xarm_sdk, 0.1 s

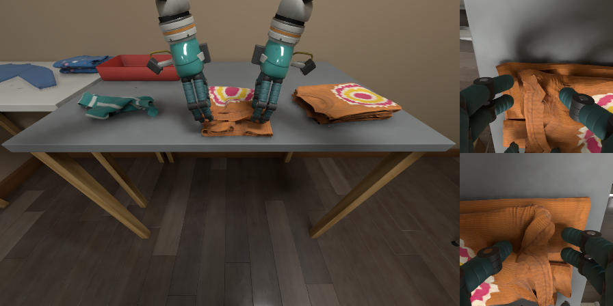R 547 -71 847, 4 19 -98, -100 0 -4, 50, tips 0 -34 146, 12 33 147, -12 33 147. L 541 59 851, 3 -19 -98, 100 2 3, 46, tips 0 32 145, 12 -31 147, -12 -31 147. Base. Head 0 45. Camera 189 0 1046, 71 0 -71, 0 -100 0
right.set_servo_cartesian([547.1, -70.7, 846.5, -177.7, 10.9, -89.6])
right.set_gripper_position(336)
right.move_thumb(0.0, -33.8, 145.7)
right.move_index(11.5, 33.1, 146.9)
right.move_middle(-11.5, 33.0, 146.9)
left.set_servo_cartesian([540.5, 59.0, 850.7, 178.3, 11.0, 90.9])
left.set_gripper_position(307)
left.move_thumb(0.0, 31.9, 145.1)
left.move_index(11.5, -30.5, 146.5)
left.move_middle(-11.5, -31.1, 146.7)
base.move(0.0, 0.0, 0.0)
head.move(-0.1, 45.0)

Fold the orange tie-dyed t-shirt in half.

right.set_servo_cartesian([546.7, -70.9, 845.9, -177.7, 10.8, -89.6])
right.set_gripper_position(275)
right.move_thumb(0.0, -28.8, 145.7)
right.move_index(11.5, 28.1, 146.9)
right.move_middle(-11.5, 28.0, 146.9)
left.set_servo_cartesian([539.9, 58.9, 850.2, 178.2, 11.0, 90.9])
left.set_gripper_position(255)
left.move_thumb(0.0, 27.9, 145.1)
left.move_index(11.5, -26.0, 146.5)
left.move_middle(-11.5, -26.0, 146.8)
base.move(-0.1, 0.0, 0.0)
